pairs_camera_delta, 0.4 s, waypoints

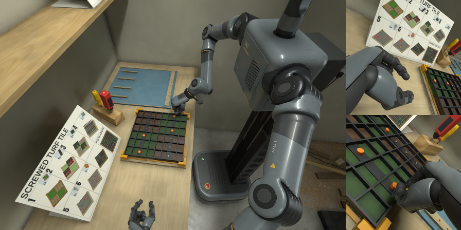R 27 -18 1067, -6 63 77, -99 7 -13, 0, tips 36 60 105, 25 43 58, 6 40 65, -13 37 59. L -102 337 652, 12 -44 89, 98 -8 -17, 11, tips 17 -27 123, 25 -65 125, 6 -44 75, -13 -40 67. Base. Camera 1726, 0 -63 -77

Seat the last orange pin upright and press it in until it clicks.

R: position x=+2 y=-4 z=-2 rotation rx=+0.1 ry=+0.0 rz=+0.0 thumb thumb_x=+1 thumb_y=+3 thumb_z=+3 index index_x=+0 index_y=-2 index_z=+0 middle middle_x=+0 middle_y=+0 middle_z=+0 ring ring_x=+0 ring_y=+0 ring_z=+0 | L: position x=+0 y=+0 z=+0 thumb thumb_x=-1 thumb_y=+1 thumb_z=+0 index index_x=+0 index_y=+0 index_z=+0 middle middle_x=+0 middle_y=+0 middle_z=-1 ring ring_x=+0 ring_y=+0 ring_z=+0 | base forward=+0 left=+0 turn_left=+0.0
